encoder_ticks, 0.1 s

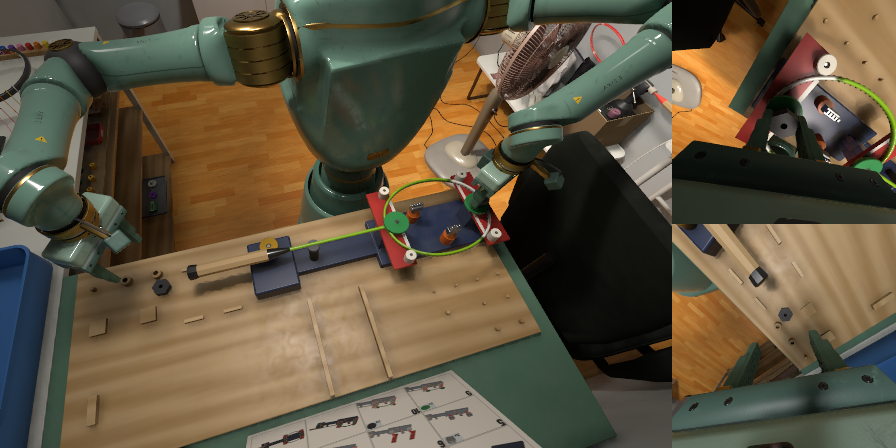R joints 116 112 -97 111 -135 122 -101, 282 -576 191, 0 1 -100, 84 -54 -1, 68. L joints 127 33 -129 129 114 -68 124, 377 147 137, -1 0 -100, 30 -95 0, 32. Torso joints 268. Base. Camera 631 -325 733, -45 21 -87, 37 93 3
3367,3325,940,3305,517,3439,897,68,3498,2423,583,3519,3341,1269,3453,32,268,0,0,2048

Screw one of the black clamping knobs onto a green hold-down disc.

3367,3325,939,3304,517,3439,896,68,3487,2420,579,3519,3324,1275,3460,0,268,0,0,2048
